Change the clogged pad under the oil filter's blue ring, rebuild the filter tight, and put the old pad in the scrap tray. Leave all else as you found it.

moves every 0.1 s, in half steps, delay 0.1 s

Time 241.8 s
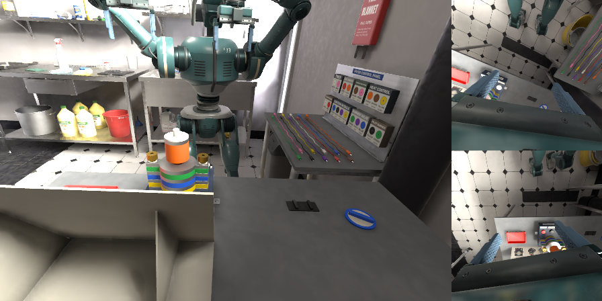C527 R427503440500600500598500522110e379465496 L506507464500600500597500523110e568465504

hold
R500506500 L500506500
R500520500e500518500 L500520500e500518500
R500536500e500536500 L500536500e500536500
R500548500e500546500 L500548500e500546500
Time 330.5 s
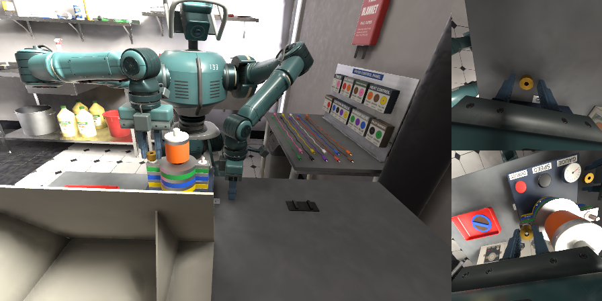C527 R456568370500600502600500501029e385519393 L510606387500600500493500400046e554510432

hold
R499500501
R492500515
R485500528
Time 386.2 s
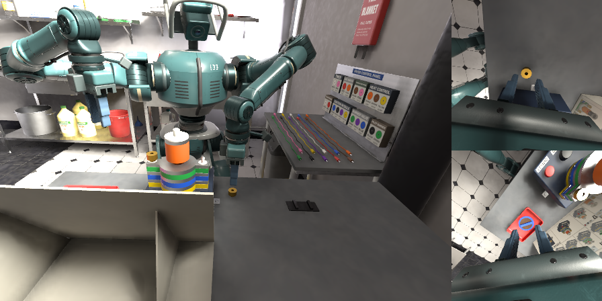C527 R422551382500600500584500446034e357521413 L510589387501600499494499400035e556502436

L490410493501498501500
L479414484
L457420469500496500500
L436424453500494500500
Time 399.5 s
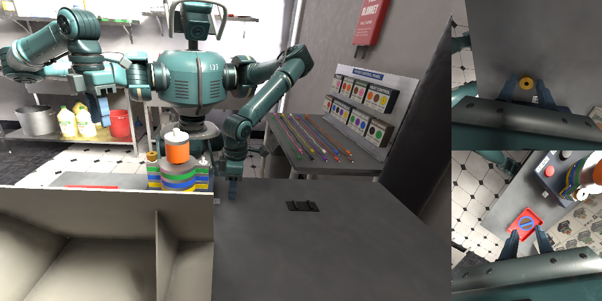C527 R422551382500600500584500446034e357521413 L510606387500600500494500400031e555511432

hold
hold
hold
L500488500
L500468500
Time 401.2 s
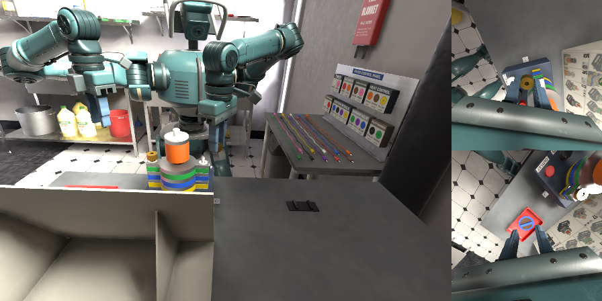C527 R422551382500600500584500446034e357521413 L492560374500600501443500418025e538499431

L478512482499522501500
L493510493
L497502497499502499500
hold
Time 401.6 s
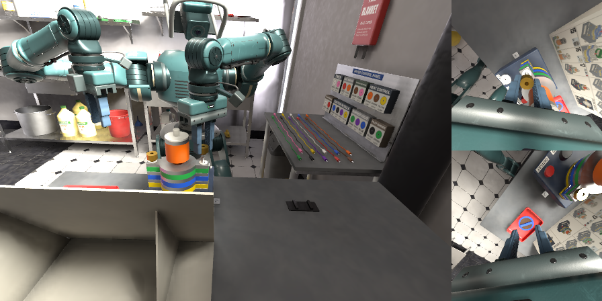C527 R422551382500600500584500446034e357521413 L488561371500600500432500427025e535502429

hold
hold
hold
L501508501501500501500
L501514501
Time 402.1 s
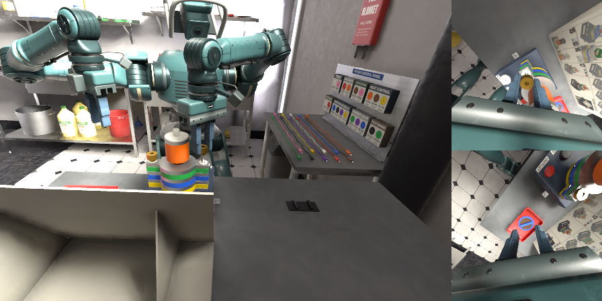C527 R422551382500600500584500446034e357521413 L488562371500600500431500427025e535502429

L503518500
L501518499
L500518500
L500516500500508500500
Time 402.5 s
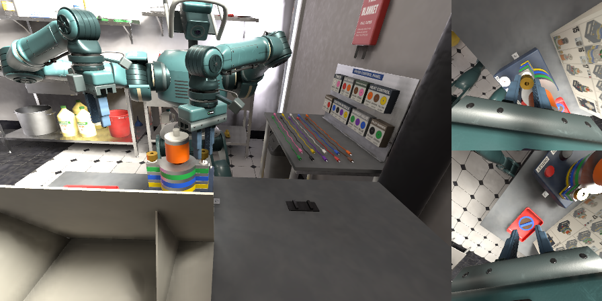C527 R422551382500600500584500446034e357521413 L488566371500600500431500427025e536504429

L500510500500544500500
L501504499499584499500
L501504499497606500500
L501504499499606501500
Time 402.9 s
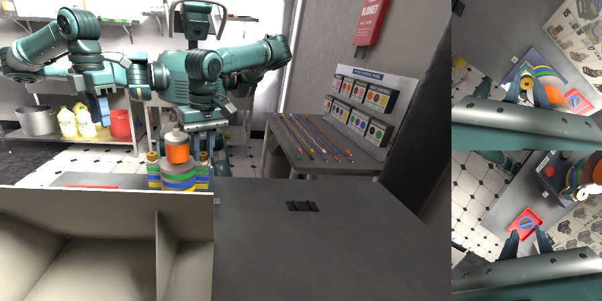C527 R422551382500600500584500446034e357521413 L488566371500600500405500468025e537506428

L501504499500568500500
L501504499500528500500
hold
hold
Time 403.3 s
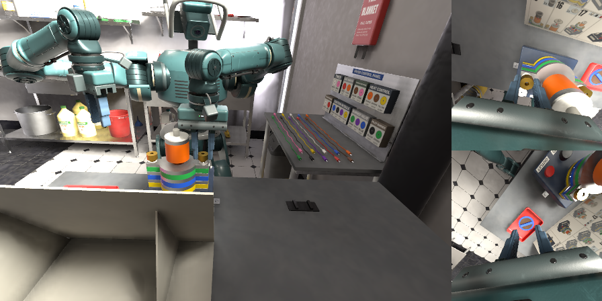C527 R422551382500600500584500446034e357521413 L488566371500600500400500498025e537507427

L501504499500500500510
L501504499500500500509
hold
hold
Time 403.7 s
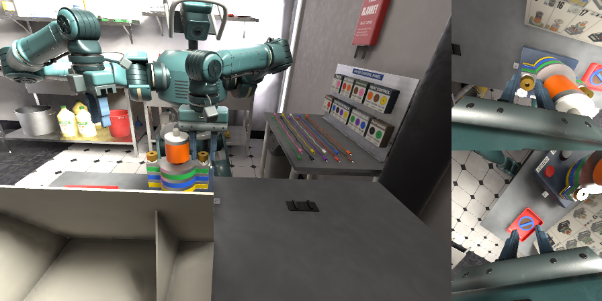C527 R422551382500600500584500446034e357521413 L488567370500600500400500498034e537508427

L500498503
L507498516
L515496527
L525496526
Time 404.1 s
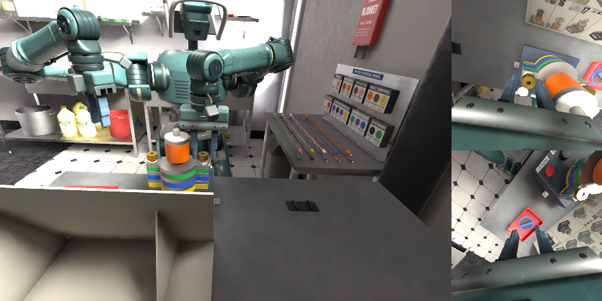C527 R422551382500600500584500446034e357521413 L490567374499600500400499499035e541506428

L534498515500500500500e532486514
L541498500
L541498486
L528500471
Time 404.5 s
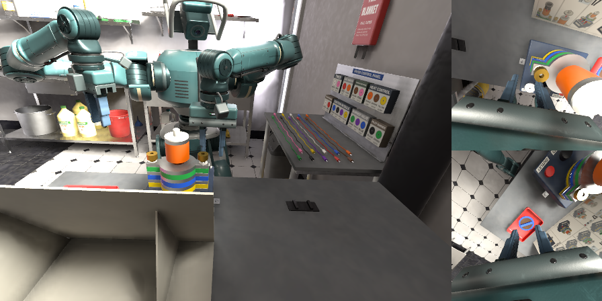C527 R422551382500600500584500446034e357521413 L496567376499600501400499499034e546505431

L512500461
L498500458
L491500462
L480500470
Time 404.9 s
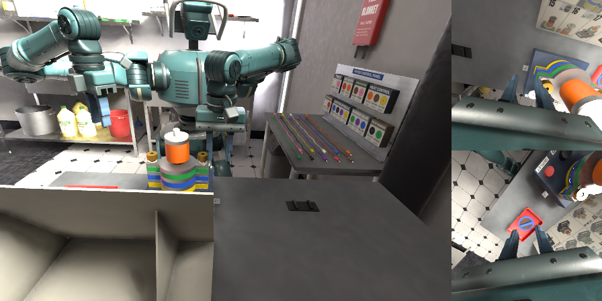C527 R422551382500600500584500446034e357521413 L498567369500600501400500499033e542507428

L464500479
L455500496
L456500514
L472500529
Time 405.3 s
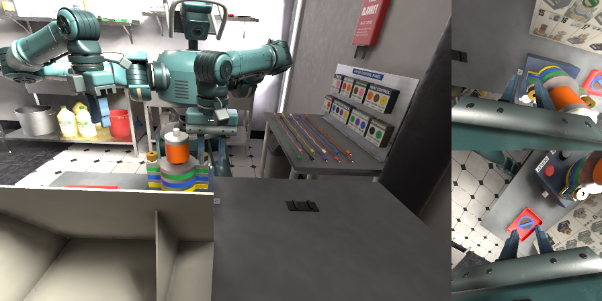C527 R422551381500600500584500446034e357521413 L491567365500600499400500497035e537508427

L480500543
L500500547
L507500537
L520500527
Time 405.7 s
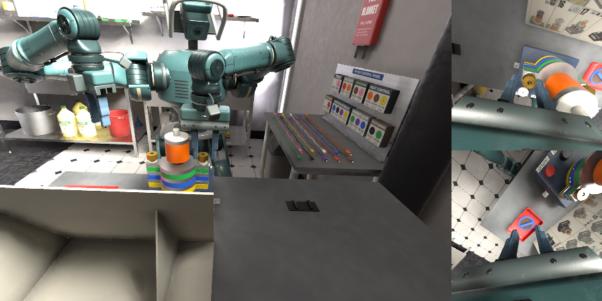C527 R422551382500600500584500446034e357521413 L489567373499600500400499499035e541506429

L532500517
L541500503
L541500486
L528502471
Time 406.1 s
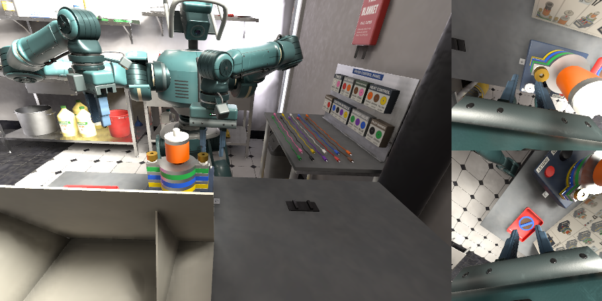C527 R422551382500600500584500446034e357521413 L496567376499600501400499499034e546505431

L512502461
L500502456
L490502460
L478502471
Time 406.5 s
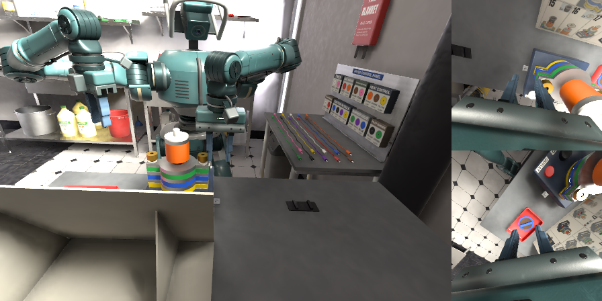C527 R422551382500600500584500446034e357521413 L498567368500600501400500499033e542508428

L465502481
L456502497
L457502513
L469502529
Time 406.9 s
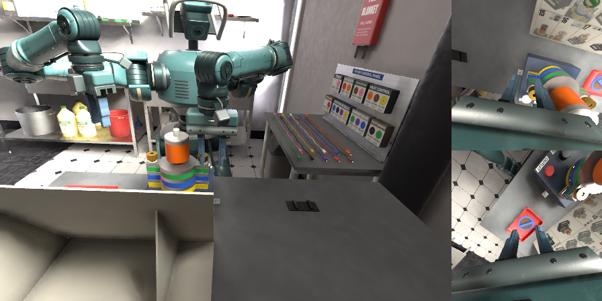C527 R422551382500600500584500446034e357521413 L492567365500600499400500497034e537509427

L479502545
L497500549
L507500537
L520500525
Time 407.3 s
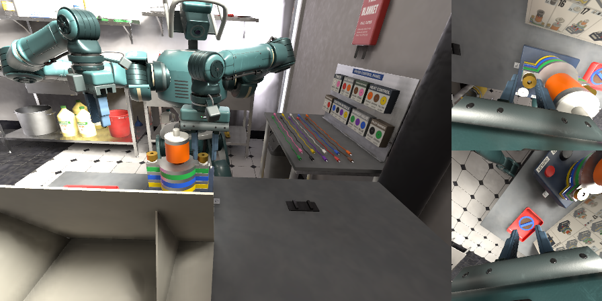C527 R422551382500600500584500446034e357521413 L489567373499600500400499499035e541506428

L532500517
L541500503
L540500487
L526500472
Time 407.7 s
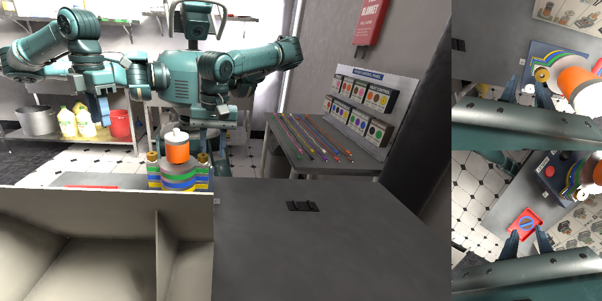C527 R422551382500600500584500446034e357521413 L496567376499600501400499499034e547506430

L514500459
L503502453
L493502457
L480502467
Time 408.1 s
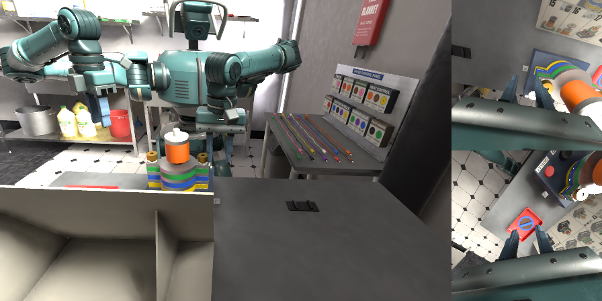C527 R422551382500600500584500446034e357521413 L498567368500600501400500499033e543509428

L464500476
L455500493
L453500509
L462502527
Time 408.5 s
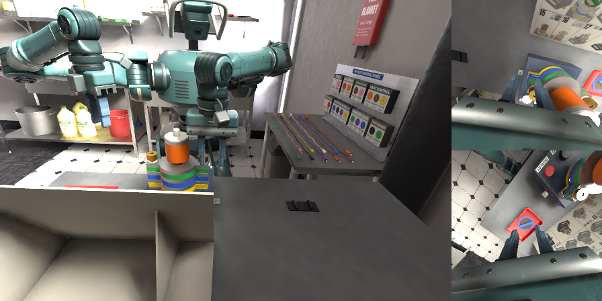C527 R422551382500600500584500446034e357521413 L492567365500600499400500497034e536510426

L466502543
L482500539
hold
hold
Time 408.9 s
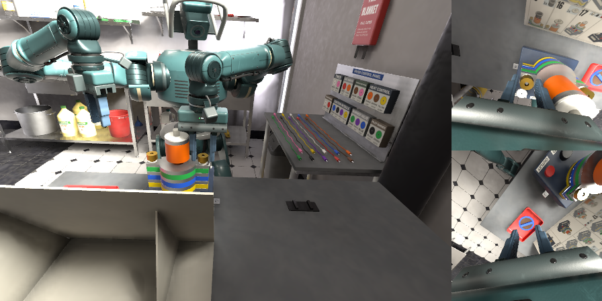C527 R422551382500600500584500446034e357521413 L488567371500600500400500498034e538508427

L499502499
hold
hold
L500500500500500500466
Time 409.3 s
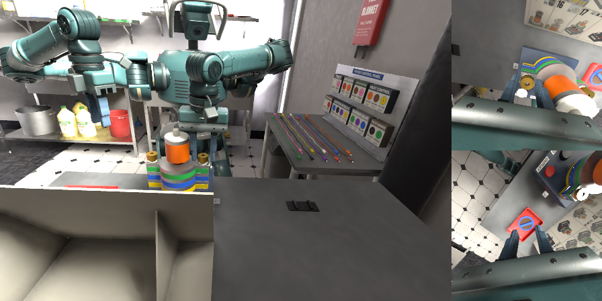C527 R422551382500600500584500446034e357521413 L488567371499600500400499498034e538508427

hold
hold
hold
L501500499500506500500
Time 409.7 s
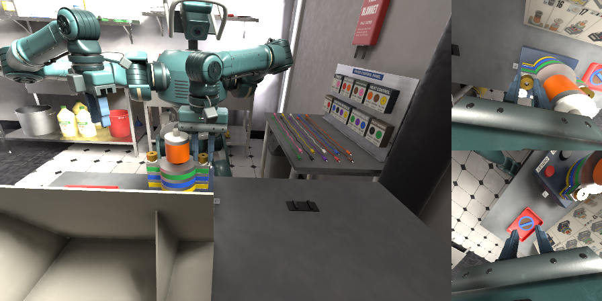C527 R422551382500600500584500446034e357521413 L488568371499600500400499499024e538508427

L501500499500516500500e496494501
L500500500500544500500
L500500500500582500500
L500500500500584500500
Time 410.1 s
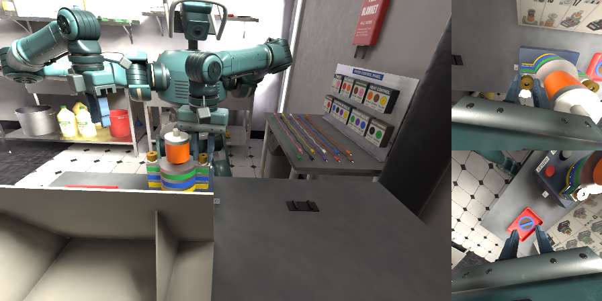C527 R422551382500600500584500446034e357521413 L488568371500600500404500529024e538508427

L500500500499548501500
hold
hold
R500500500500500500503 L501500501500502500510
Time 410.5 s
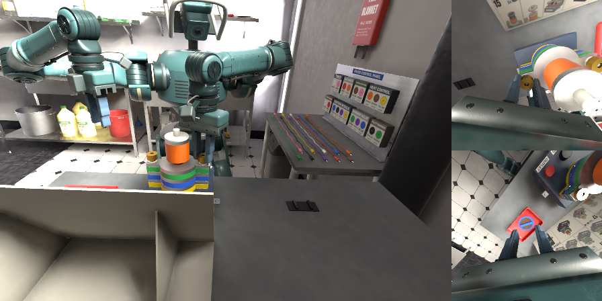C527 R422551382500600500584500446034e357521413 L488568371500600500412500548024e538509427

hold
hold
hold
R503500500 L499496499
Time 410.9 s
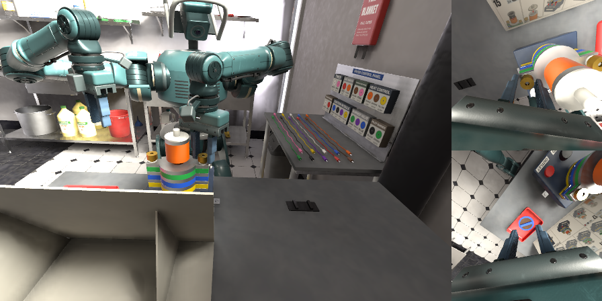C527 R422551382500600500584500446037e357521413 L488568371500600500413500549034e538509427

R517504495500498500500 L500482500
R537508487500496500500 L504464502
R564514475500492500500 L532454511500498500500
R586518469500490500500 L563454520500496500500
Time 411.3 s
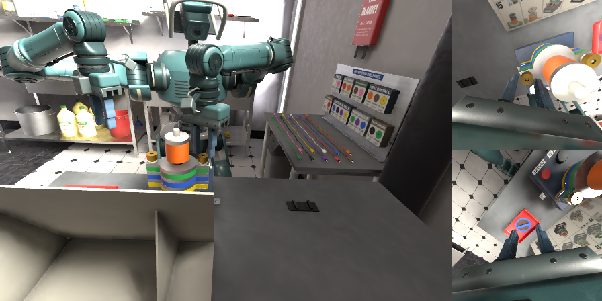C527 R431553379500600500586500449037e363520408 L492560372500600500412500548034e540506428

R603522463500488500500 L591460530500494500500
R606522464500486500500 L604468534500492500500
R593522467500488500500 L604472534500492500500
R576526473500490500500e567494467 L597474533500494500500
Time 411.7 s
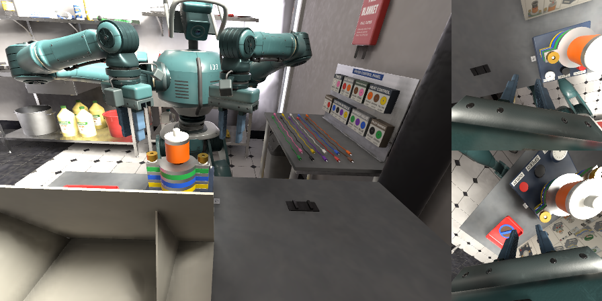C527 R450557372500600501590500456037e380518396 L511554378500600500410500544034e558502437

R547534483 L573480525501496499500
R521542491 L549488517501496499500
R504544496 L522496509
R499536499 L507498502
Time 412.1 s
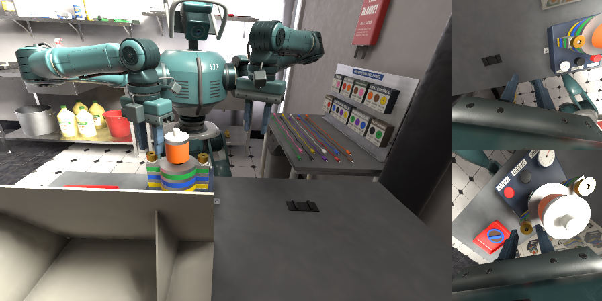C527 R456566370500600500591501458037e385520393 L522551382500600500409500542034e566501443

R499520501
hold
R500500500
hold
R500500500500500500463
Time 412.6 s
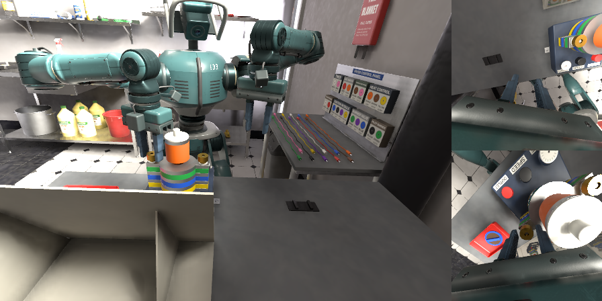C527 R456568370500600500591500458037e385521393 L522551382500600500409500542034e566501443

R500500500
hold
hold
hold
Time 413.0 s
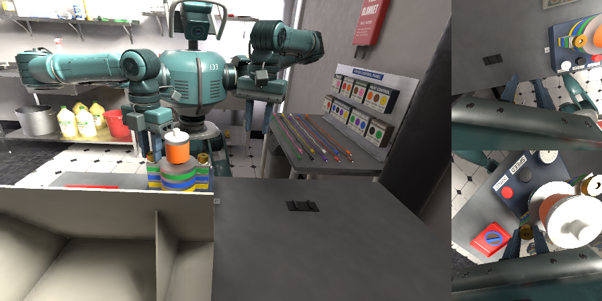C527 R456568370500600500591500458025e385521393 L522551382500600500409500542034e566501443

R500500500500510500500
R500500500500528500500
R500500500500560500500
R500500500500588500500
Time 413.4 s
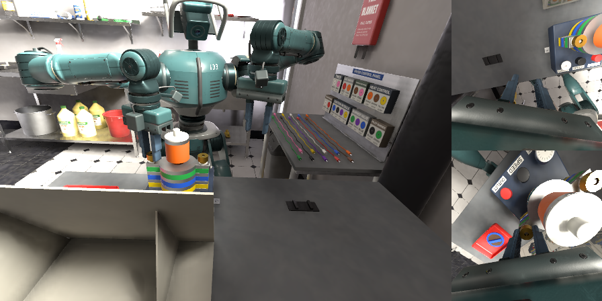C527 R456568370500600500584500446024e385521393 L522551382500600500409500542034e566501443

R501500499500604500500
R501500499500600500500e501488501
R501500499500566500500
R501500499500526500500
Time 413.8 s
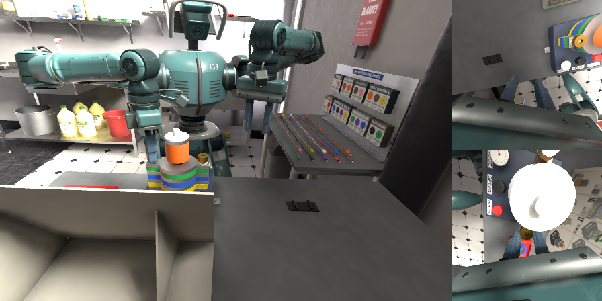C527 R456568370500600500532500405024e385520394 L522551382500600500409500542034e566501443

hold
hold
R501500499500512500500
R501500499500528500500
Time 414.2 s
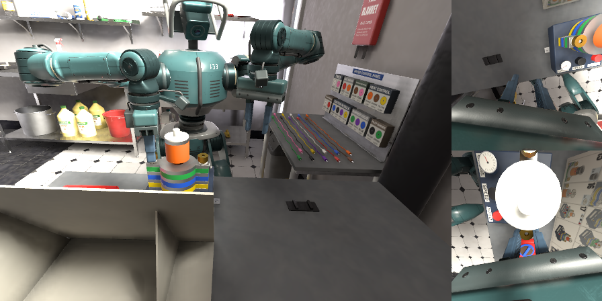C527 R456568370500600500526500404024e384520394 L522551382500600500409500542034e566501443

R501500499500558500500
R501500499500586500500
R503500497499600501500
R503500497499602501500
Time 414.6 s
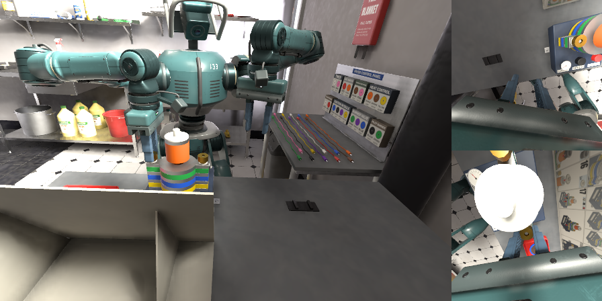C527 R456568370500600500481500402024e385519394 L522551382500600500409500542034e566501443

R503500497500604500500e500488503
R502500496500598500500
R502500496500566500500
hold
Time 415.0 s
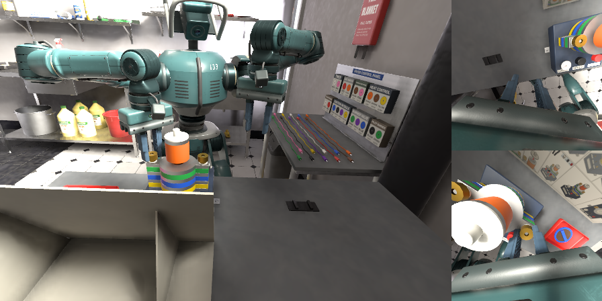C527 R456568371500600501423500436024e385517394 L522551382500600500409500542034e566501443

hold
hold
R502500496499502499510
hold
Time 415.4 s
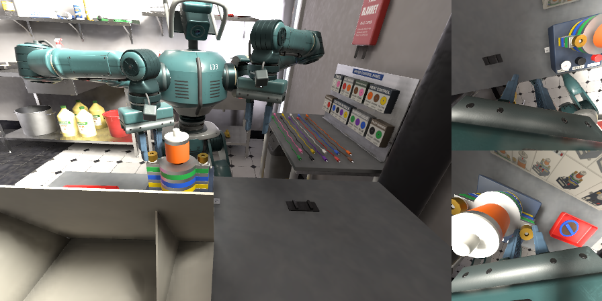C527 R456568371500600501420500440025e385517394 L522551382500600500409500542034e566501443

R500500500500502500500
hold
R500490500
R500472500
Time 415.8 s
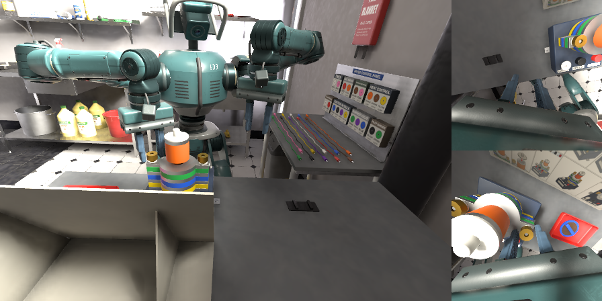C527 R456568370500600500420500441034e385517394 L522551382500600500409500542034e566501443

R484452509
R460440524
R435438539
R424444547500502500500
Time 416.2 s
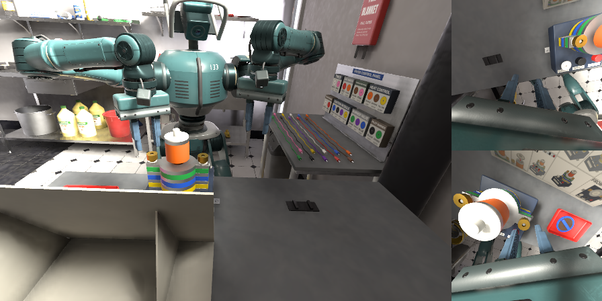C527 R449556374500600500420500441034e378514398 L522551382500600500409500542034e566501443

R429454545
R445468535
R467482520
hold
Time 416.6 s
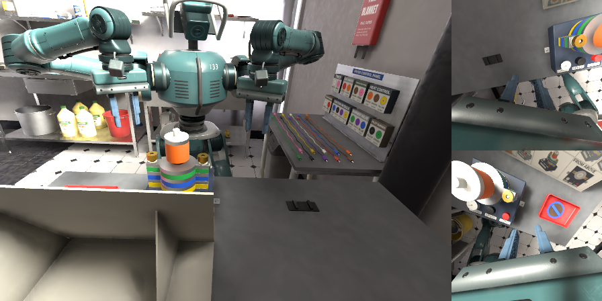C527 R437549382501600500419500441034e368514405 L522551382500600500409500542034e566501443

hold
hold
R500500500
hold
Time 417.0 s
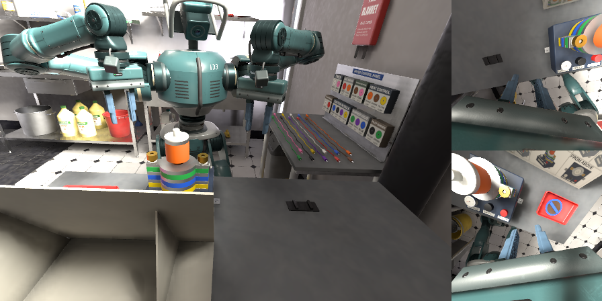C527 R437549382500600500419500441034e368514405 L522551382500600500409500542034e566501443

hold
hold
hold
hold
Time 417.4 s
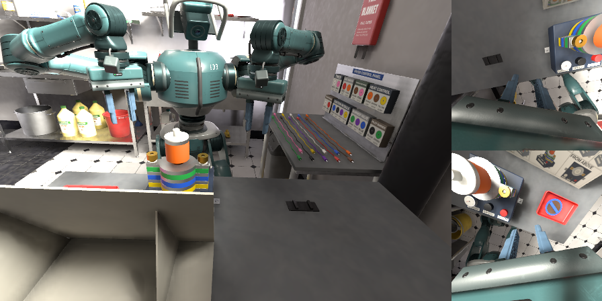C527 R437549382500600500419500441034e368513405 L522551382500600500409500542034e566501443

hold
hold
hold
hold
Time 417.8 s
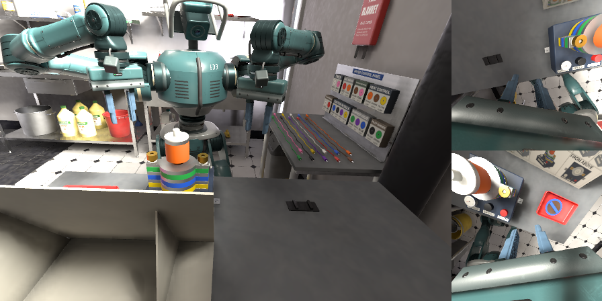C527 R437549382500600500419500441034e368513405 L522551382500600500409500542034e566501443

done
